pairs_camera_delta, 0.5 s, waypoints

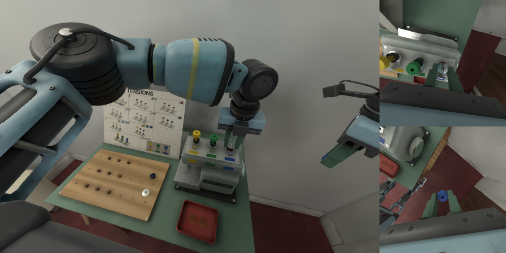R 334 75 297, 0 74 67, 82 -38 43, 25. L 136 55 409, 0 75 66, 97 15 -17, 25. Base. Head 13 41. Camera 504, 0 -75 -66

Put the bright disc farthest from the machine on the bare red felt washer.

R: position x=+0 y=+0 z=+0 rotation rx=-0.5 ry=+0.0 rz=+0.0 grip=-6 | L: position x=+0 y=+8 z=+7 rotation rx=+0.1 ry=-0.1 rz=+0.2 grip=+15 | base forward=+0 left=+0 turn_left=+0.0 | head pan=-0.1 tilt=+0.0
